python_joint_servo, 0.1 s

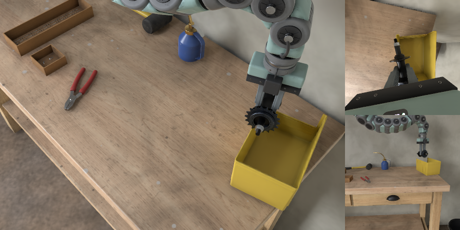R joints -60 15 30 15 41 -38 -86, 646 239 188, 0 0 -100, 90 44 1, 24. Torso joints 489. Base. Camera 900 -286 867, -45 41 -79, 68 74 0
arm.servo_j([-1.042, 0.271, 0.521, 0.254, 0.722, -0.671, -1.508])
arm.gripper.move(0.024)
torso.move(0.489)
base.move(0.000, 0.000, 0.000)

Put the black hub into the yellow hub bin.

arm.servo_j([-1.043, 0.271, 0.522, 0.255, 0.720, -0.672, -1.508])
arm.gripper.move(0.000)
base.move(0.012, 0.041, -0.050)
